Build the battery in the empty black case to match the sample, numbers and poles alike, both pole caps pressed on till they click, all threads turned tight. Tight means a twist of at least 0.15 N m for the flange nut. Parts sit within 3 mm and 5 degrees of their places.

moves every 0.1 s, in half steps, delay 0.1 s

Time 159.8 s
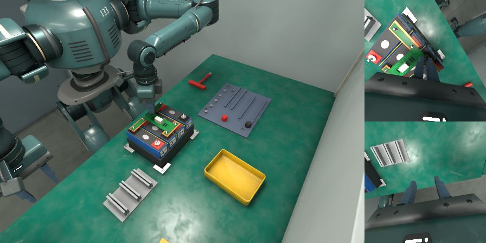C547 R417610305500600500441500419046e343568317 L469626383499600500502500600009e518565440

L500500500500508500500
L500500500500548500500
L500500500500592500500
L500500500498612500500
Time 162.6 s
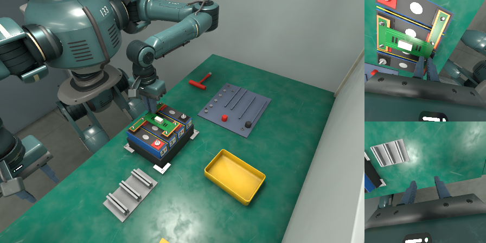C547 R417610305500600500441500419046e343568317 L469626383500600499414501551009e518571440

hold
L500500500500498502510
L500500500500498502507
L500500500500500500500
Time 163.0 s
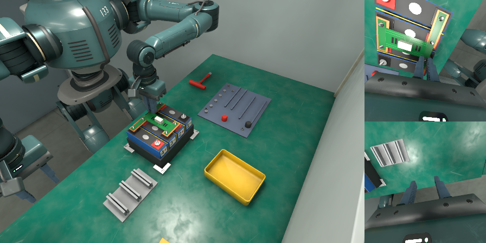C547 R417610305500600500441500419046e343568317 L469626383500600499414500551013e518571440

hold
L500500500500492500500
L500500500500452500500
L500500500500408500500
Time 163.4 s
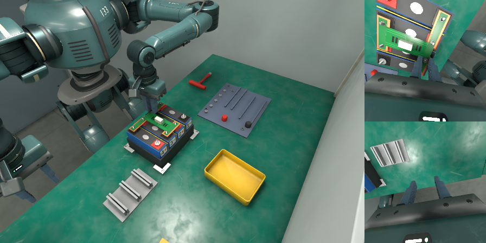C547 R417610305500600500441500419046e343568317 L469626383500600499411500545016e518571440

L500500500502390498500
L500500500502386498500
L500500500500384500500e498488498
L500500500500386500500
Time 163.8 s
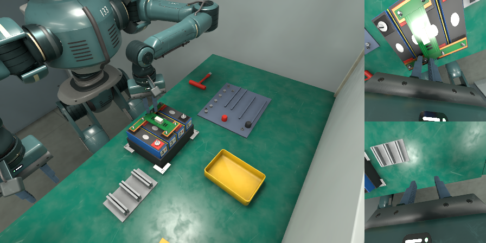C547 R417610305500600500441500419046e343568317 L469626383501600500407501464016e518571439

L502498500502386500500
L500500500502386500500
L500500500500386498500
L500500502500386498500
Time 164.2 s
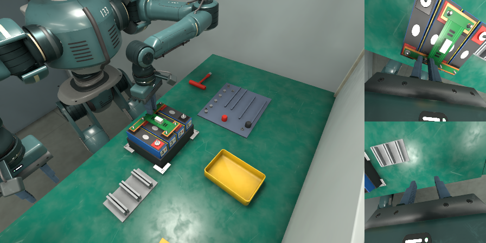C547 R417610305500600500441500419046e343568317 L469626383501600500457501410016e518569439

L500500502500386500500
L500500500502386500500
L500500500502386500500
L500500500500386498500
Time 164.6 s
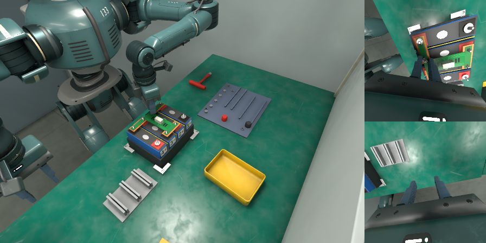C547 R417610305500600500441500419046e343568317 L469626383501600501551501414016e518569439

L500500500500386498500
L500500500500386500500e500490502
L500500500500386500500
L500500500502386500500
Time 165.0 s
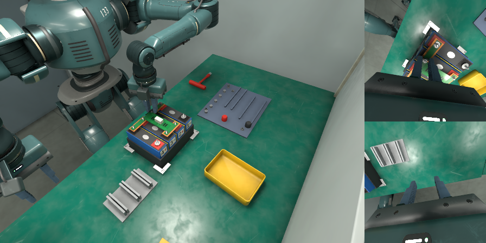C547 R417610305500600500441500419046e343568317 L469626383500600501599500485016e518568439

L500500500502388500500
L500500500502386498500
L500500500502386498500
L500500498500386500500
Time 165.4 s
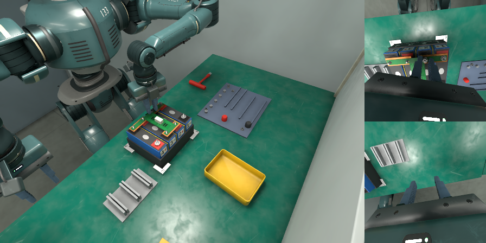C547 R417610305500600500441500419046e343568317 L469626383499600501582500557016e518567440

L500500498500386500500
L500500500502392498500
L498500500502434500500
L500500500500478500484
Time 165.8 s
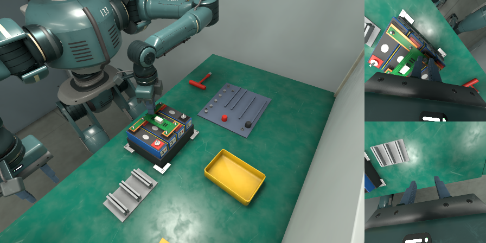C547 R417610305500600500441500419046e343568317 L469626383499600500506500600016e518566440

hold
hold
hold
L500498500500508500500
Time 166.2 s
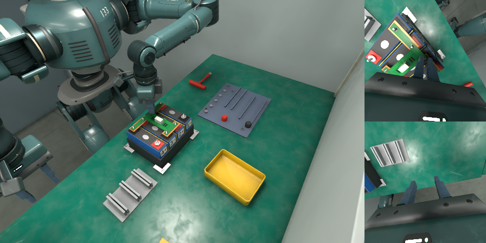C547 R417610305500600500441500419046e343568317 L469626383499600500502500600009e518566440

L500500500500548500500e500496500
L500500500498592500500
L500500500498610500500
L500500500500614502500
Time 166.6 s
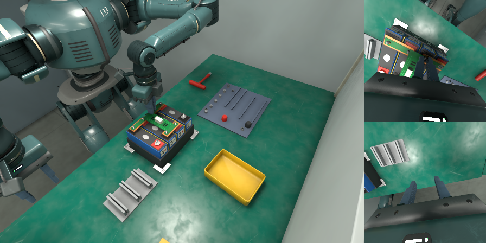C547 R417610305500600500441500419046e343568317 L469626383499600500547500588009e518566440

L500500500500614502500
L500500500498614500500
L500500500498616500500
L500500500498614502500
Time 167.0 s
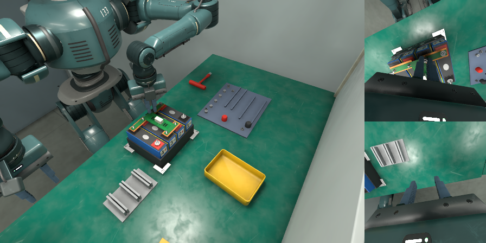C547 R417610305500600500441500419046e343568317 L469626383500600501595500532009e518568439

L500500500498612502500
L500500500498614502500e498498498
L500500500500614502500
L500500500500614500500
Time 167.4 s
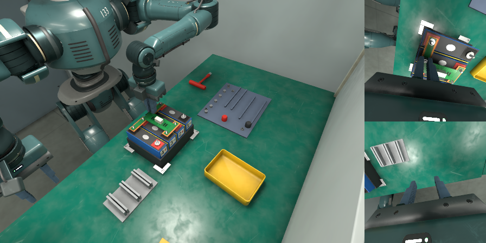C547 R417610305500600500441500419046e343568317 L469626383501600501579500439009e518568439

L500500500498614502500
L502500500500616502500
L502500500500614502500
L502500500500612500500
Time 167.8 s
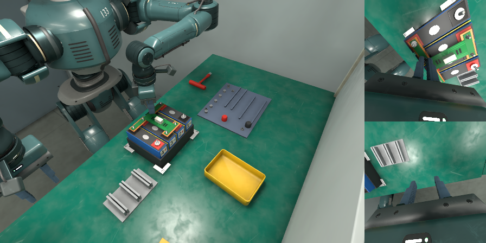C547 R417610305500600500441500419046e343568317 L469626383501600501514500401009e518569439

L502500500498612500500e502496504
L500500500500614500500
L500500500500614500500
L500500500500616502500
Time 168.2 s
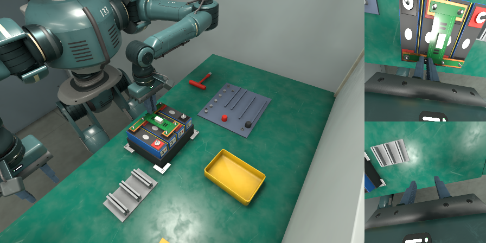C547 R417609305500600500441500419046e343568317 L469626383501600500434501425009e518569439

L500500500500614502500
L500500500498614500500
L500500500498614500500
L500500500500606500500
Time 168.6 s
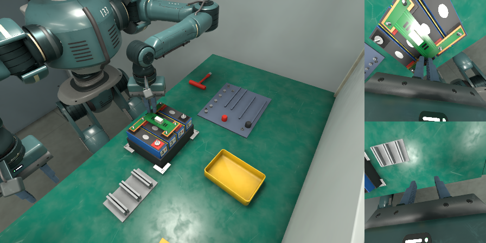C547 R417610305500600500441500419046e343568317 L469626383501600499401501513009e518571440

L500500498500566500500
L500500498500522500500
hold
hold
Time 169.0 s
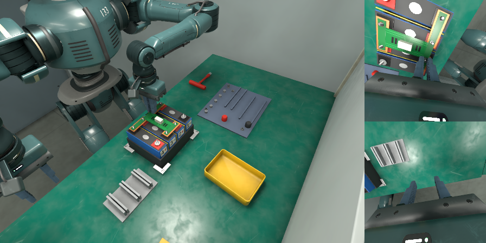C547 R417610305500600500441500419046e343568317 L469626383500600500414501551009e518571440

L500500500500500500510
L500500500498500500507
hold
L500500500500500502500
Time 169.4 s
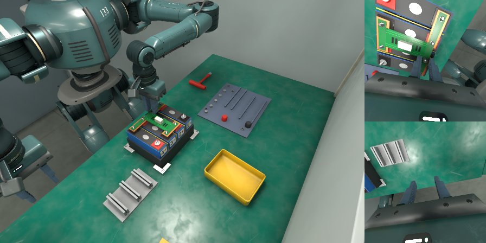C547 R417610305500600500441500419046e343568317 L469626383501600499414501551016e518571440

L500500500502492502500
L500500500502452500500
L500500500500410498500
L500500500500390498500e500490500
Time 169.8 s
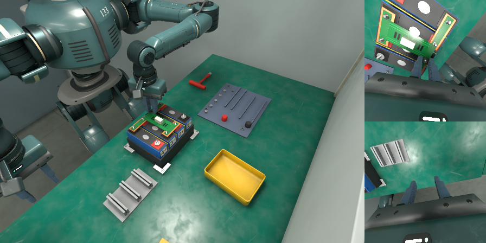C547 R417610305500600500441500419046e343568317 L469626383500600500404500528016e518571440

L500500500500386500500
L500498500502386500500
L500500500502386500500
L500500500500386498500
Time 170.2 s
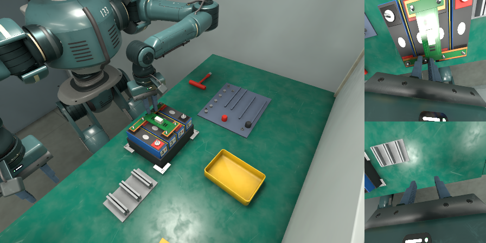C547 R417610305500600500441500419046e343568317 L469626383501600500411501454016e518570440

L500500502500386498500
L500500502502386500500
L500500500502386500500e500490500
L500500500500386500500
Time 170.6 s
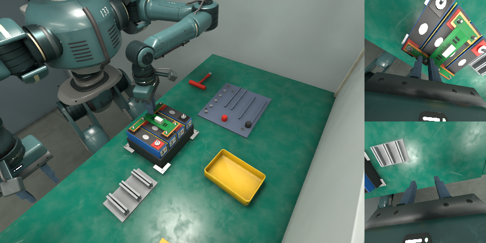C547 R417610305500600500441500419046e343568317 L469626383501600501489501401016e518570439

L500500500500386500500
L500500500500386500500
L500500500502386498500
L500500500502386498500
